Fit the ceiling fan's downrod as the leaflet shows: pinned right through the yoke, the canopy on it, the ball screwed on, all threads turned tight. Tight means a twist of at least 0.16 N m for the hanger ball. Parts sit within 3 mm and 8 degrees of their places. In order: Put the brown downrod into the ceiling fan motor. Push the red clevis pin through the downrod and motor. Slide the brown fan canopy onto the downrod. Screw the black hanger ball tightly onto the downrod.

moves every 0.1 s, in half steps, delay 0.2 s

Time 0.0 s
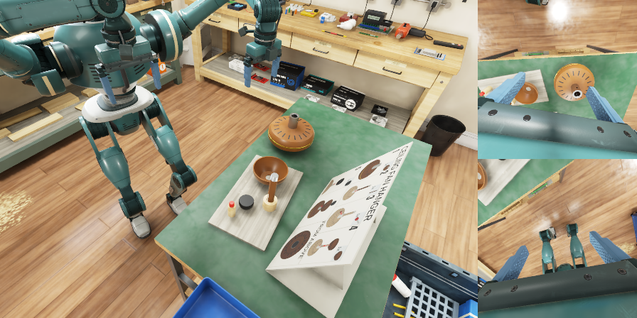C545 R436595401501600500421501439110e363552387 L522616458500600500579500562110e498559529

hold
B501499502
B505495508
B510490516
B515486524
B520481531
B524477538
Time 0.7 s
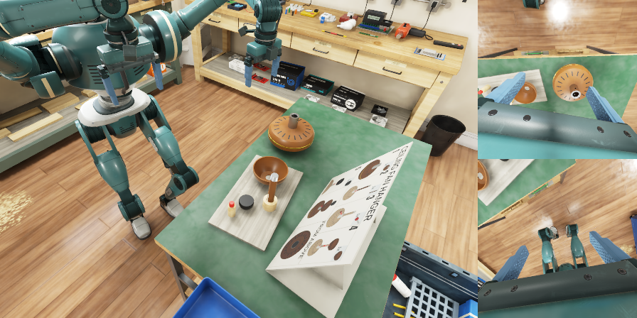C545 R439595398501600500424501435110e367552381 L522616459500600500576500565110e496559529

B528474544
B531472550
B534469554
B537467558
B539465561
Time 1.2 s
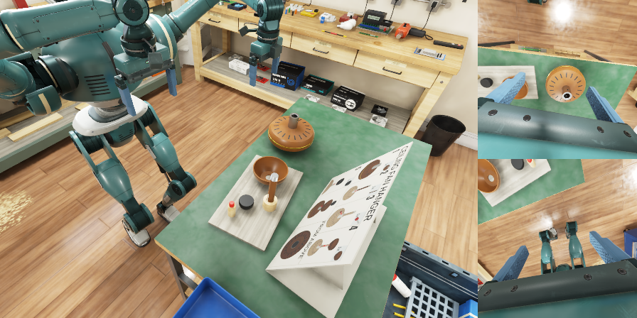C545 R453595389501600500436500423110e385552359 L525616462500600500564500577110e487559527

B539465560
B539465561
B539466561
B538466560
B535468555
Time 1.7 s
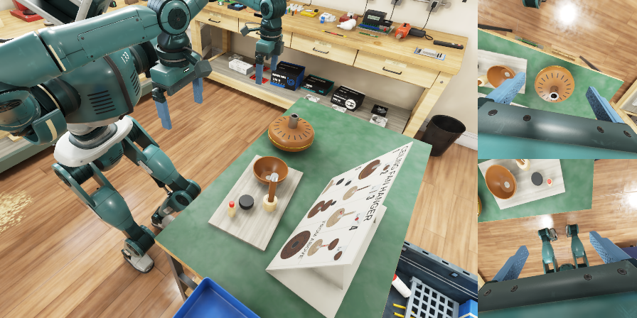C545 R474595379501600500455501411110e414552335 L527616468500600500544500590110e475559522

B533470551
B529473547
B526476541
B521480535
B517484527
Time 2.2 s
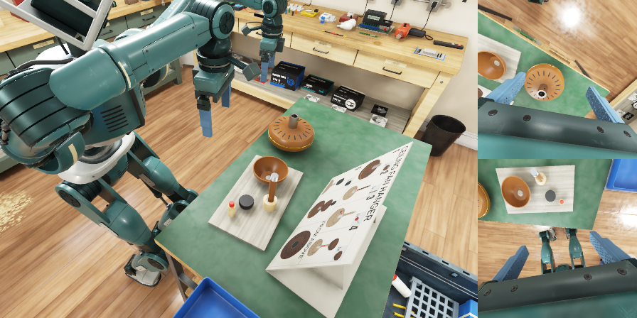C545 R493596376500600500473501404110e442552321 L528616472500600500527500596110e467559515

B512488520
B508493513
hold
hold
hold
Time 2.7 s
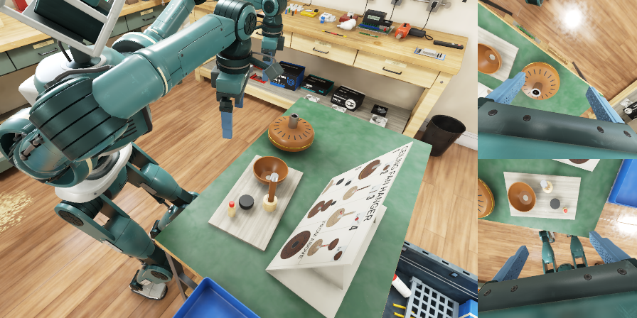C545 R499596375500600501479501402110e452552317 L528616474500600500520500598110e464559513

hold
hold
hold
R500500498
R495500480
R491500459
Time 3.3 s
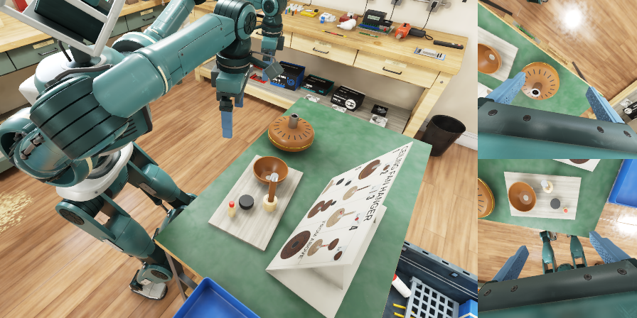C545 R499595375500600500479501402110e452552317 L528616474500600500520500598110e464559513

R486500435
R483500415
R482500404e453516433
R479500400e449516436
R477500402e450522440
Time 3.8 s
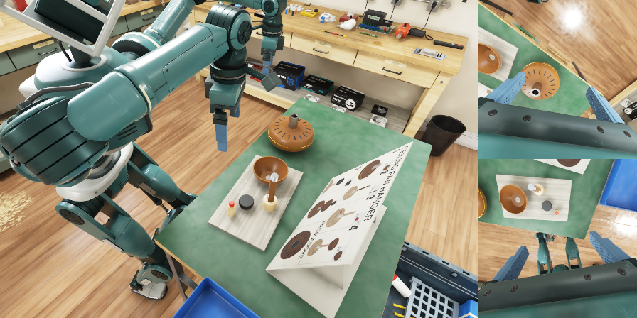C545 R496596360501600501479501402110e444556303 L528616474500600500520500598110e464560513

R479500402e450526444
R479500402e451526450
R479500400e452528454
R479500400e452530458
R479500400e455530463
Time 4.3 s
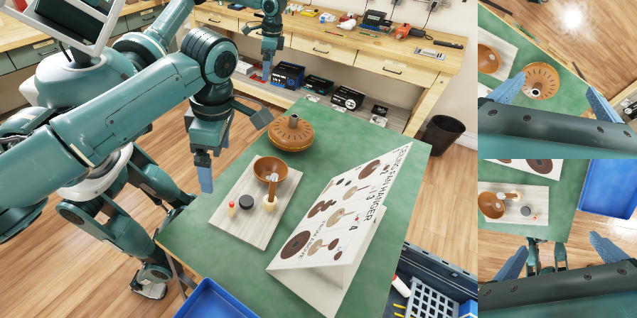C545 R490595333501600501479501402110e430563288 L528616474500600500520500598110e464559513

R479500400e456528467
R479500402e460528473
R481500402e463528477
R482500406e467524482
R484500421e474518487
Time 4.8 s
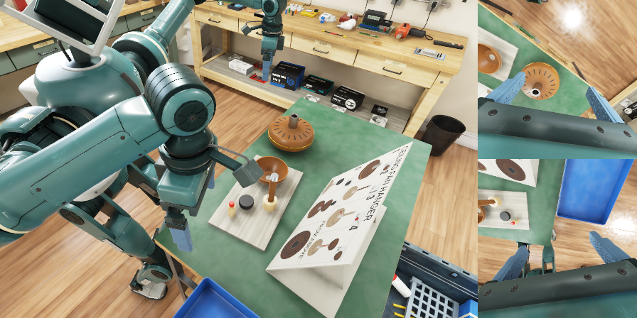C545 R484596306501600501479501402110e419571280 L528616474500600500520500598110e464559513

R486500439
R494500469
R499500490
hold
hold
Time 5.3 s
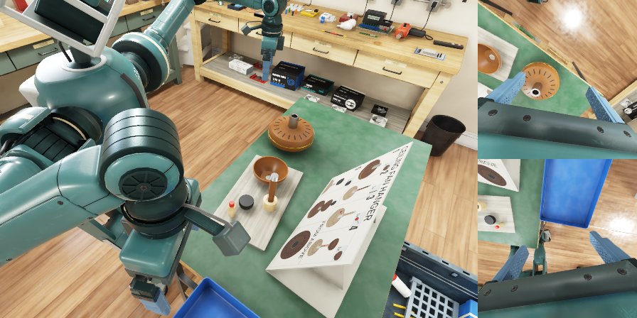C545 R481596290501600500479501402110e414574277 L528616474500600500520500598110e464560513

hold
hold
L504500499500502498500
L508500497499504494500
L512502496499506492500
L516502496498506488500e494494501
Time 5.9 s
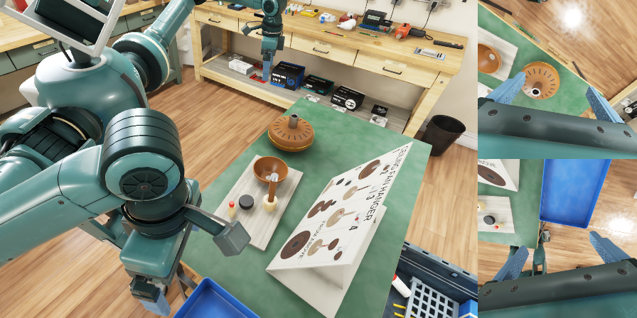C545 R481596290501600500479500402110e414574277 L529616474502600500522500598110e464560513

L519500493496508486500e492492501
L521498491496512482500e492494501
L525498491497514480500e490496503
L529496490497514478500e490496503
L530494486497516474500e488494504
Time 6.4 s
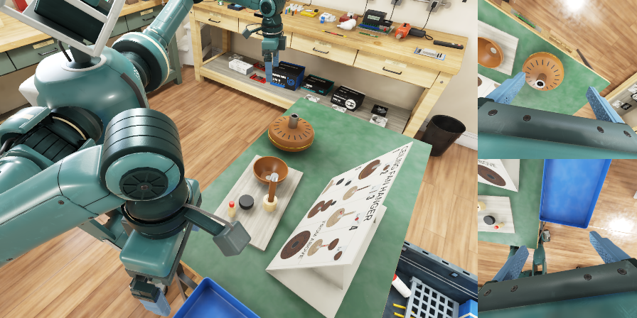C545 R481596290501600500479500402110e414574277 L534616472516599497530498595110e462558514

L532492484498520472500e488494504
L534488484498522470500e486494504
L536484479498524468500e485494506
L535480475497526464500e483494506
L533474472499530462500e481494507
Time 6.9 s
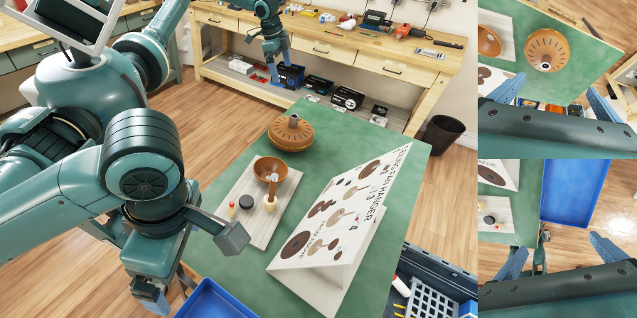C545 R481596290501600500479500402110e414574277 L543614467539591489547491588110e459557515

L528470470499532460500e481494507
L526464466499532458500e481494508
L521460463500534456500e479494509
L515454460500536454500e477496509
L509446459502538449500e475498509
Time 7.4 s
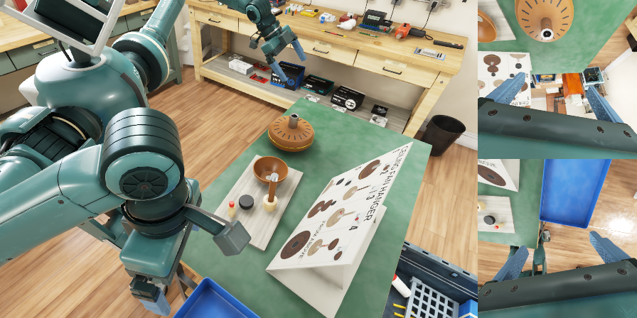C545 R481595290501600500479500402110e414574277 L551605458565571472563470571110e454555516

L503436459501538445500e473502513
L495428464503538441500e472508518
L487418475502538435500e469516524
L481406492503538427500e462528533
L476398515506532419500e465546543
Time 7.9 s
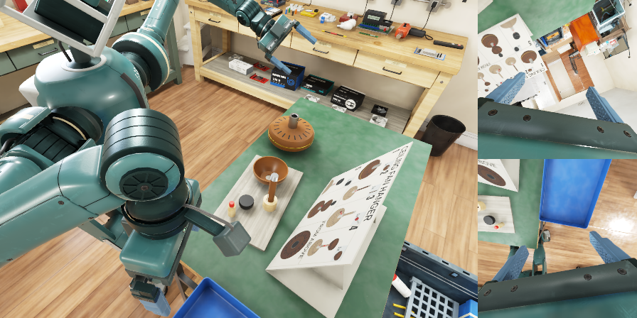C545 R481596290501600500479500402110e414574277 L550587448578532447559435547110e447556520

R500500500 L474404536508526418500e470568550
L476424551508518424500e480584549
L479446555511512428500e487592544
L480468551514508434500e498596534
L483488542514506438500e508602527
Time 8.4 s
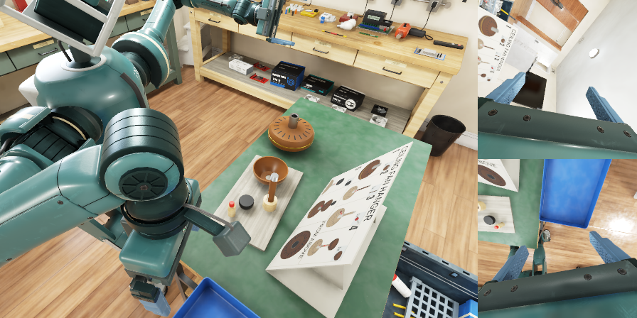C545 R481596290501600500479500402110e414574277 L544565458569482430508406532110e440574532

L483506528517506441500e516602518
L485524510519508445500e525598509
L487538490521510447500e536598499
L491550473524512449500e545594488
L492558455526512450500
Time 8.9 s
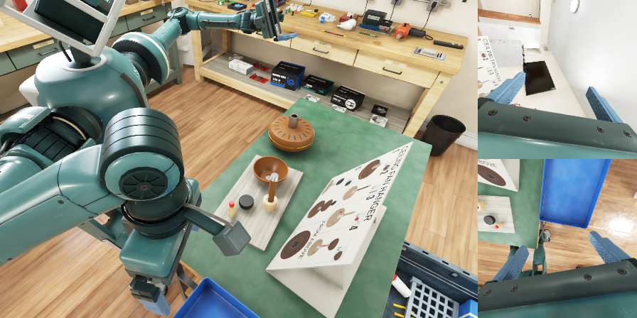C545 R481595290501600500479500402110e414574277 L540566463550463422463409520110e443595536

L494566436528516454500
L498576418531518456500
L499580401531522456500
L498582387533526457500
L494582376535528459500
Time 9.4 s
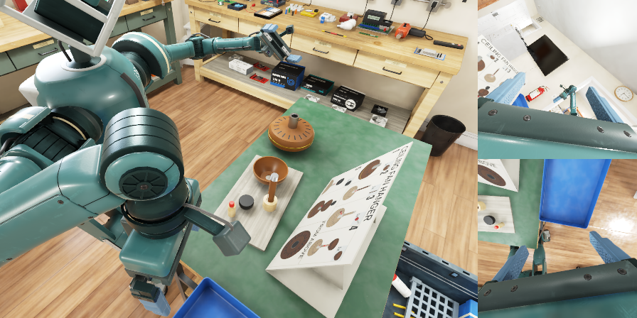C545 R481595290501600500479500402110e414574277 L538586444517469406425434508110e462621526

L489578368537530461500
L483576365539532461500e582512413
L480572372539532461500e575502410
L476570376541532460500e569488409
L473568382545534460500e564476405
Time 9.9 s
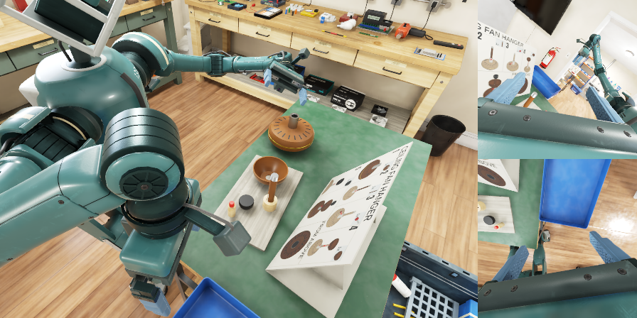C545 R481596290501600500479500402110e414574277 L534607409482503402408463516110e484627504

L474564394547532460500
L476560410545530460500
L480554422546528462500
L483550434546526464500
L487544445546524464500e522456417
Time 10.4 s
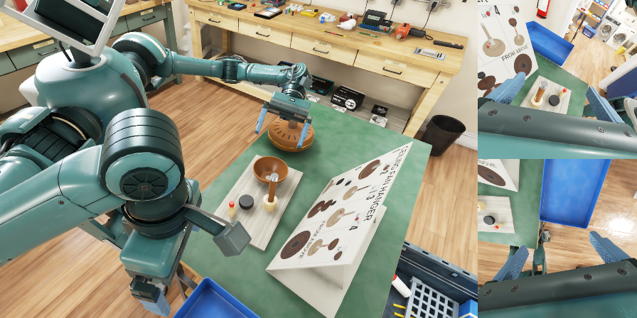C545 R481596290501600500479500402110e414574277 L527624382465551422407488534110e498617479

L491538459544522468500
L496530468543518470500
L499524476541514473500
L500520484539512475500
L503514490537510477500
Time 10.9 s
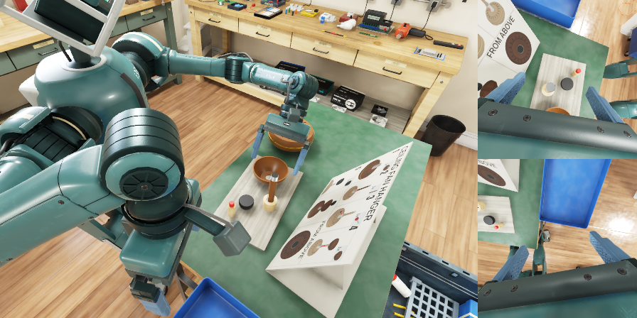C545 R481596290501600500479500402110e414574277 L525634371473586457413498550110e502605458

L507508493533506478500
L508504497530504480500
L508500501526504483500
L508496501522502485500e490468469
L508494501518502486500e491470475
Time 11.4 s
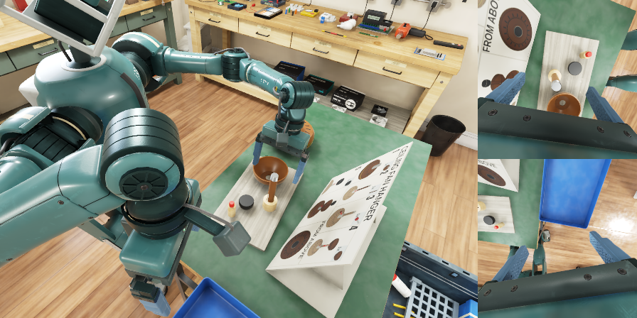C545 R481596290501600500479500402110e414574277 L527636370490599486416499555110e500595444

L506494501515502488500
L504496503511500493500
L504496501509500495500
hold
L500500500502500498500
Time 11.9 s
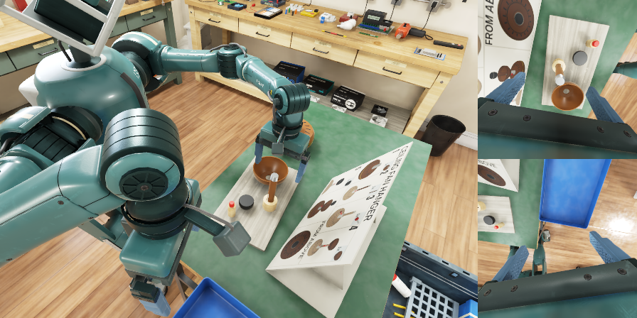C545 R481596290501600500479500402110e414574277 L529634371499600499417500555110e498590439

hold
hold
hold
L497524506500500500460
L494548513500500500460
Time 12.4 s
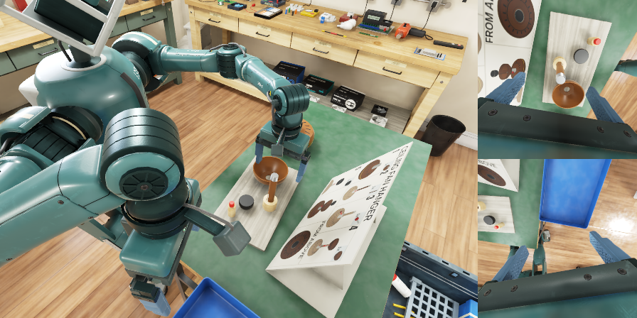C545 R481596290501600500479500402110e414574277 L529634371500600500417500555110e498590438

L496566513500500502460
L499566506498500500460
L498556502500500500460
L498540500500500500465
L500522498
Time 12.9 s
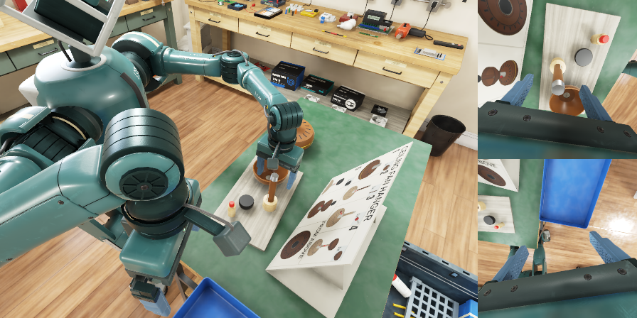C545 R481596290501600500479500402110e414574277 L528649373500600500417500555074e499598443

hold
hold
hold
L500498500500500500460
L500500500500500500460
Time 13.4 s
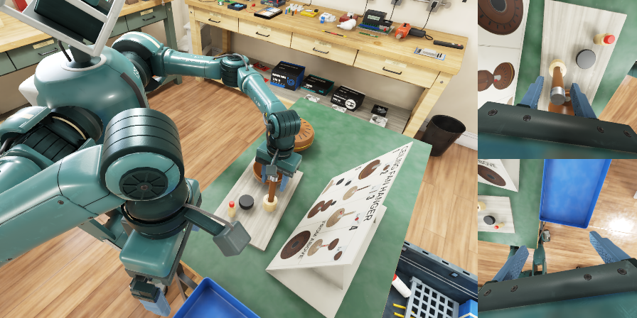C545 R481596290501600500479500402110e414574277 L528652373500600500417500555048e500599443

L500500500500500500461
hold
hold
hold
L500496500
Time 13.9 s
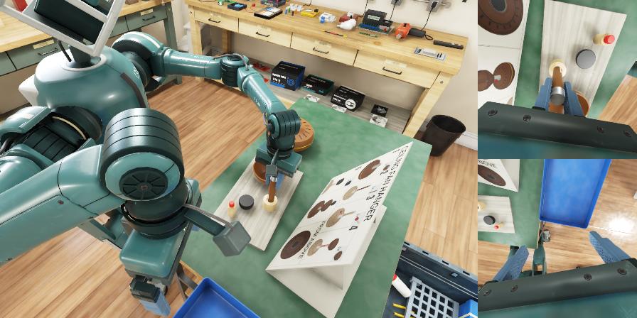C545 R481596290501600500479500402110e414574277 L528652373500600500417500555020e500599443

L500478500
L500454500
L500434502
L501424504
L504420516500496500500
L510422529500490500500
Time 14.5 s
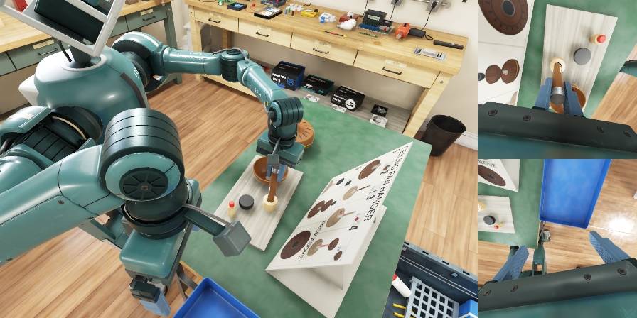C545 R481596290501600500479500402110e414574277 L528642373500600500417500555020e499595443

L511442535500478500500
L512464535500468500500
L512478535500464502500
L513482539500462502500
L514486543500464500500
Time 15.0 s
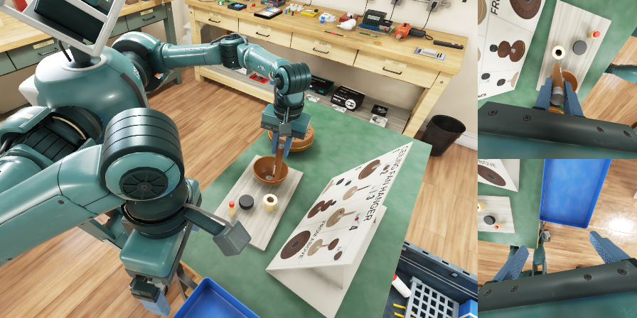C545 R481596290501600500479500402110e414574277 L531627381500600500408500539020e499586447

L516488546500464500500
L516490548500462500500
L516490548500462500500
L517490550500462500500
L516490548500464502500
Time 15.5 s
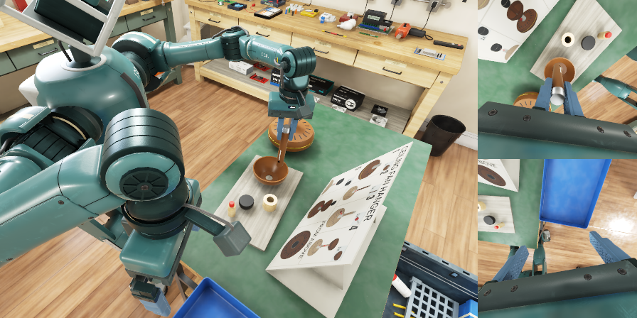C545 R481596290501600500479500402110e414574277 L535623393500600500400500505020e500585457

L516490548500464502500
L516490548500462500500
L516490548500462500500
L516490548500462500500
L516490548500464500500
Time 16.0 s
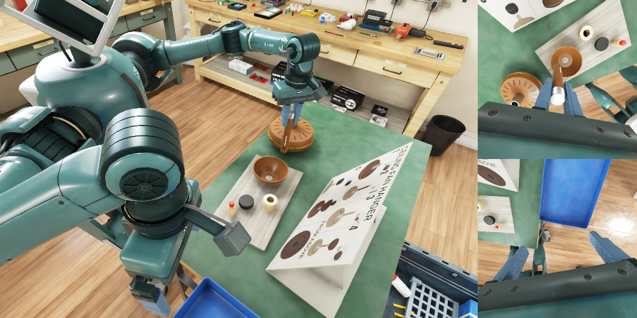C545 R481596290501600500479500402110e414574277 L540621407500600499406500466020e500584469

L516490548502464500500
L517488550500462502500
L516490548500462500500
L516490548500462500500
L514490549500464500500
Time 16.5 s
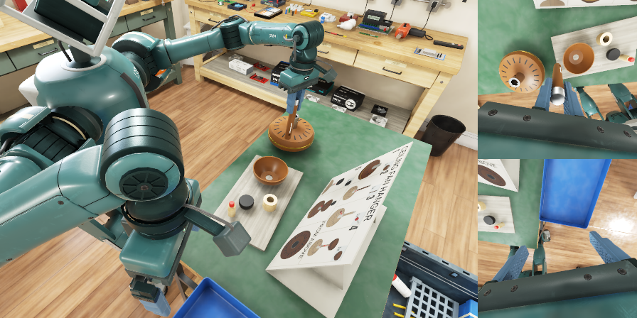C545 R481596290501600500479500402110e414574277 L544618419500600500421500438020e498583475

L516490548500464500500
L516492548500464500500
L517492550500462500500
L517494550500462500500
L519496556500462502500
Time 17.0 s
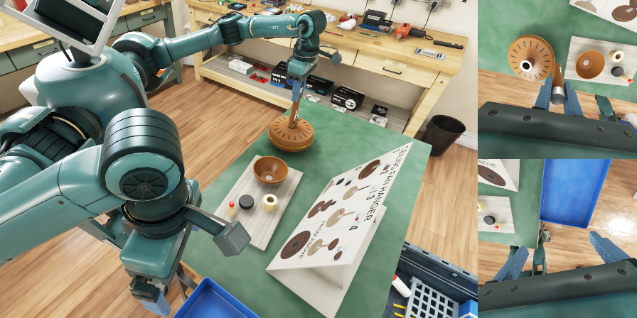C545 R481596290501600500479500402110e414574277 L548616432500600500447500415020e497583482

L520500562500464502500
L521502566500464500500
L520504562500466500500
L518504550500472500500
L513504537502480500500
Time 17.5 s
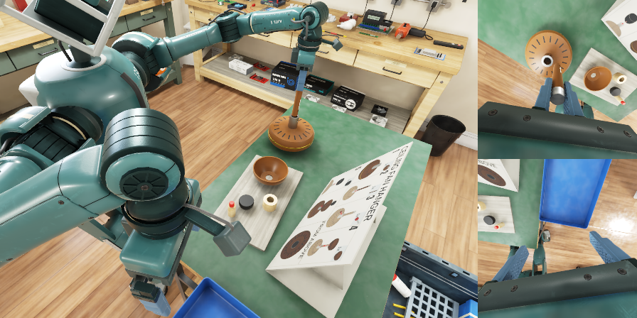C545 R481595290501600500479500402110e414574277 L554616450500600499482499402020e494583490

L507500519
hold
L500498500500500500500
hold
L500502498
L497512494500498500500
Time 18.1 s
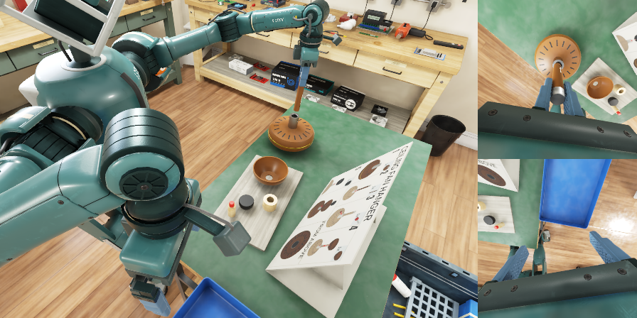C545 R481596290501600500479500402110e414574277 L556616455500600500492500400020e494583491

L493522493502496500500
L493526495
L498524498
L500526500
L500530500
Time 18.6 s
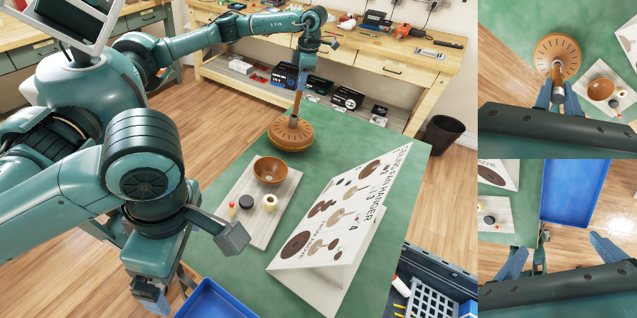C545 R481596290501600500479500402110e414574277 L555621454500600501493501400020e493586493

L500534500
L500534500
L498528500e499506506
L500520500
L500508500
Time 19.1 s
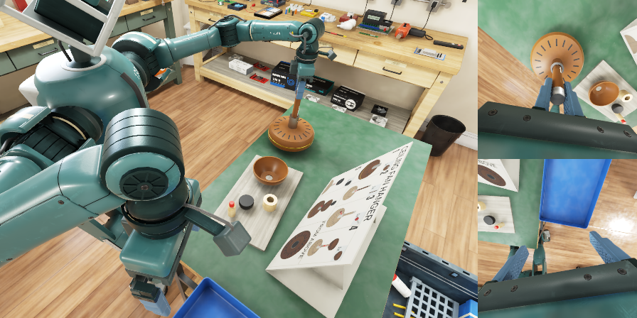C545 R481596290501600500479500402110e414574277 L555630454500600501493501400020e493589495

hold
hold
L500502500500500500520
hold
hold
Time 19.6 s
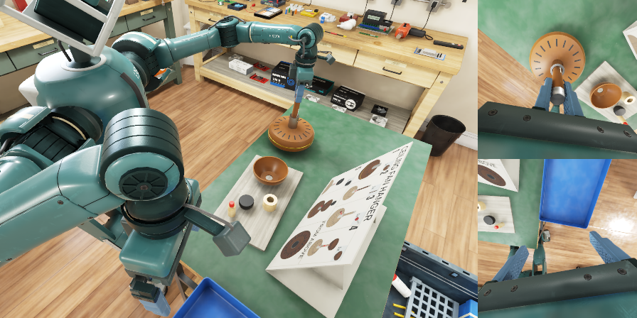C545 R481596290501600500479500402110e414574277 L555632454500600501493501400022e493590495

hold
L500488500
L500466500
L497440494
L493420489
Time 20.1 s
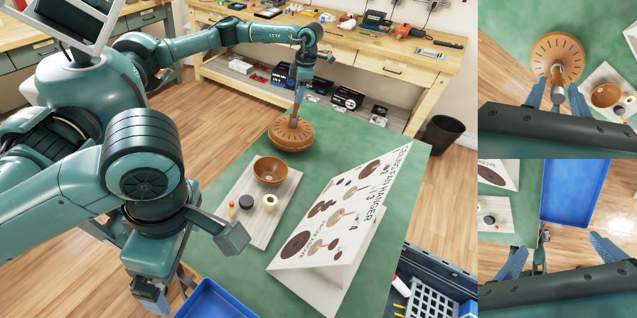C545 R481596290501600500479500402110e414574277 L555629454500600501493501400040e493588494

L482432470499496504500
L462474438494492513500
L449512416492488519500e509492475
L446530408493486521500e509498475
L444534408492486519500e515510472
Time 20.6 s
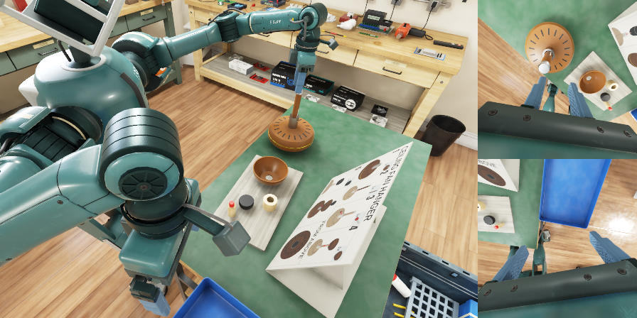C545 R481596290501600500479500402110e414574277 L548618442493600498499497400040e494583489

L446534412494488519500e514518470
L446534410495488521500e514518466
L446534410495488521500
L446534412494488519500
L446532412494488519500
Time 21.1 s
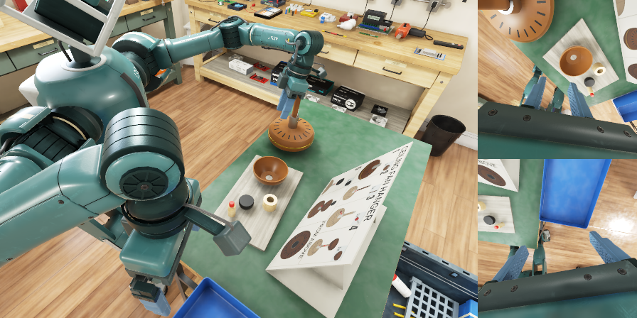C545 R481595290501600500479500402110e414574277 L533627418476597491512494401040e498587480

L446534410495488521500
L446534412497488521500
L446534412497488521500
L448532412497488521500
L446532410497488521500
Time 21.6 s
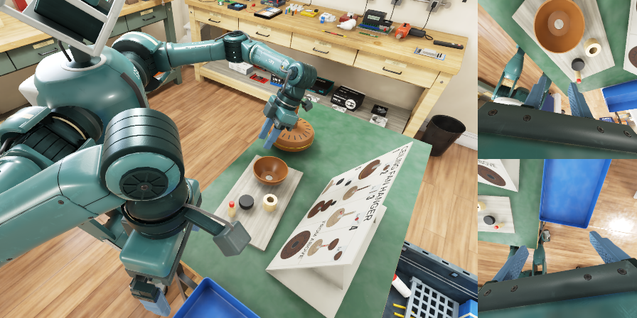C545 R481596290501600500479500402110e414574277 L518636394460590484524494403040e501593467

L446532412497488521500
L449536416497488521500
L454546423499488522500
L464550440498490518500
L479550464500494512500
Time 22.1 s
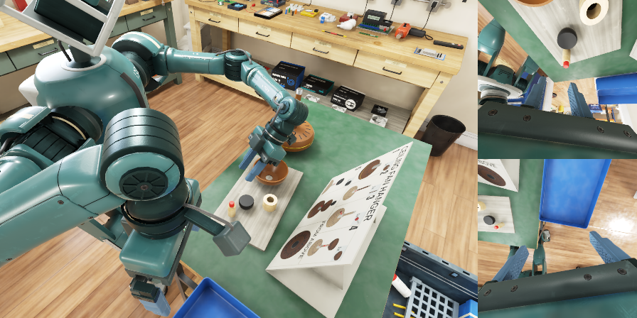C545 R481596290501600500479500402110e414574277 L504646371445580477536498407040e501603452

L492536487499498506500
hold
hold
hold
hold
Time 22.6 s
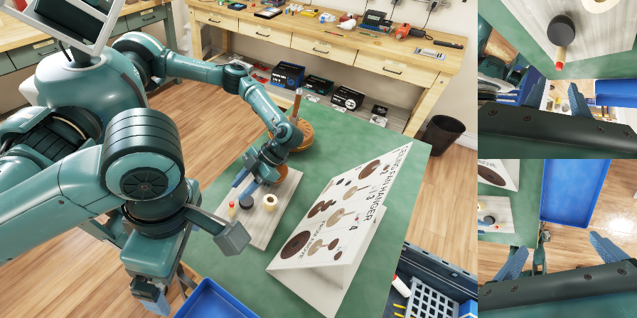C545 R481596290501600500479500402110e414574277 L501654366441577475538500408040e500608448

L492514497
L481528492500498500500
L477540491
L481542492
L489536495
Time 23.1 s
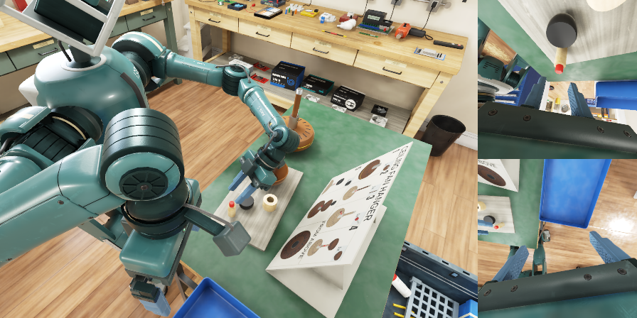C545 R481596290501600500479500402110e414574277 L498659365441577475539500408040e500611448

L496528499
L500516500
hold
hold
L500500500500500500460
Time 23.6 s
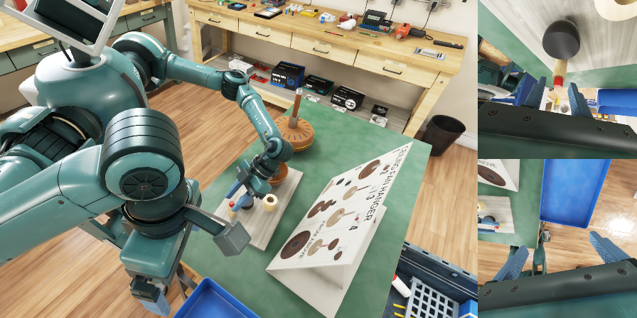C545 R481596290501600500479500402110e414574277 L496665365441577475539500408040e499614448

hold
hold
hold
hold
hold
L500496500
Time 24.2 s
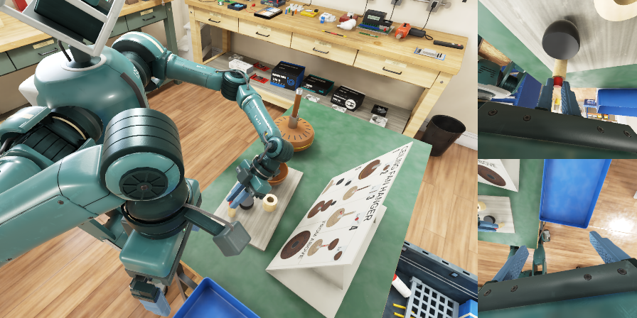C545 R481596290501600500479500402110e414574277 L496665365441577475539500408015e499614448

L500478500
L500458500
L500448500
L500442502
L504434512500502498500
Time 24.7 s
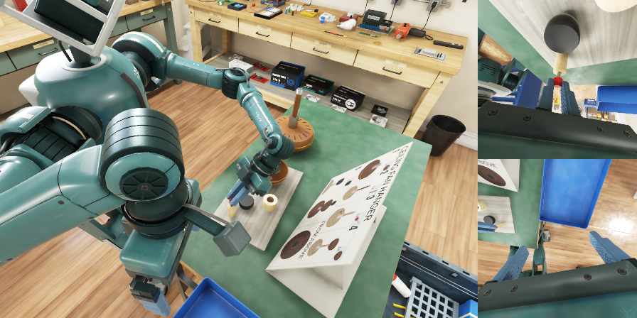C545 R481596290501600500479500402110e414574277 L496659365441577475539500408014e500610448

L505434524498502496500
L512454543490506485500
L518482560483508476500
L521498570480510472500
L522506576482512470500
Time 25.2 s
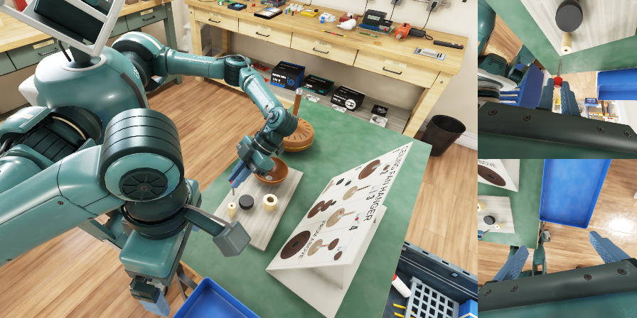C545 R481596290501600500479500402110e414574277 L498645372447580472536492407014e502603460

L524508580484512468500
L524508580486512468500
L524506580486512468500
L524506578488512467500e467496591
L524508580490512467500e463492585
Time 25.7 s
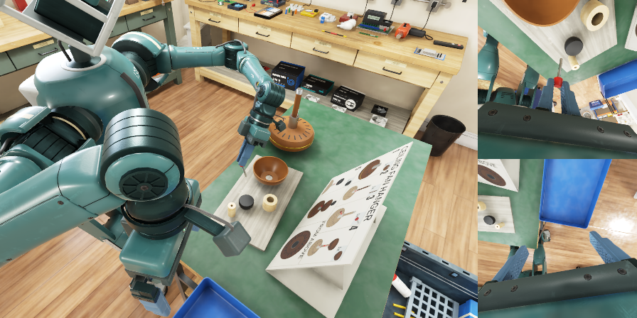C545 R481596290501600500479500402110e414574277 L505646392468587463520468407014e497603487

L525508582490514467500
L524506580492514467500
L525506582494514467500
L524506580494512467500
L524506580493512465500
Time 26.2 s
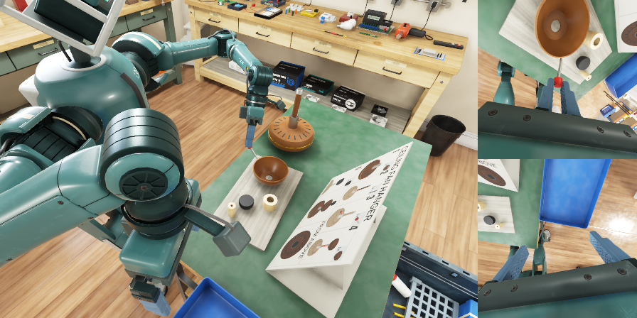C545 R481596290501600500479500402110e414574277 L511648414490589456496456410014e485603509

L525506582495512464500
L524504580498512466500
L525504582499512464500
L523504582499512464500
L523504582502510466500
